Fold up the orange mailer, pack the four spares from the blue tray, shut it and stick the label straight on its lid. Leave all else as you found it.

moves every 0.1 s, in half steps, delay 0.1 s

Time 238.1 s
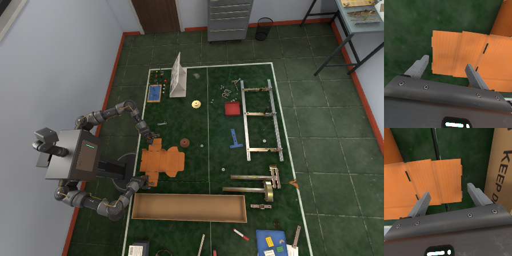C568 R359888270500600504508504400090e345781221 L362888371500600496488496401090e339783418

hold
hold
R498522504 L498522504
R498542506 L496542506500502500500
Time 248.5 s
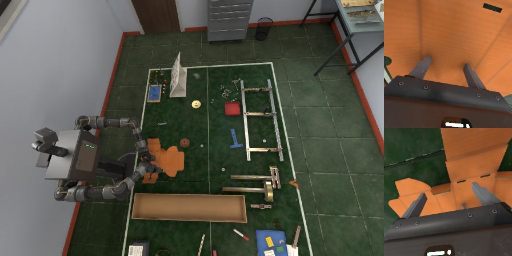C568 R379882294500600500400500503110e349782251 L359895320500599483600500498079e344801384

hold
R506504500
hold
R504504500
hold
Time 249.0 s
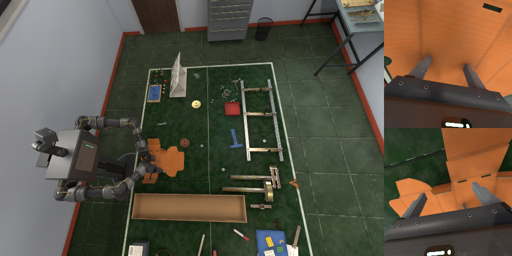C568 R380882294500600500400500503110e349782251 L359895320500599483600500498079e344801384

hold
R504528500500498500500e498512510
R504552500500496500500e497528518
R502552502
R498534500
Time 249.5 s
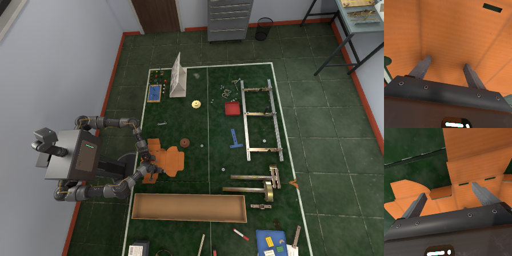C568 R380889295500600500400500501110e348786254 L359895320500599483600500498079e344801384

R492518500
R486506499
R486494501
R488486500500500502500
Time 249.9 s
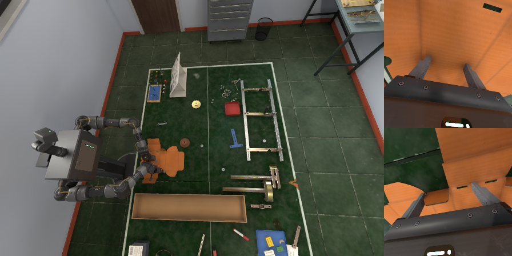C568 R378890294501600500400501501110e348787253 L359895320500599483600500498079e344801384

R486484501500500504500
R482482501500500508500
R480480501500500510500
R476476501501500514500
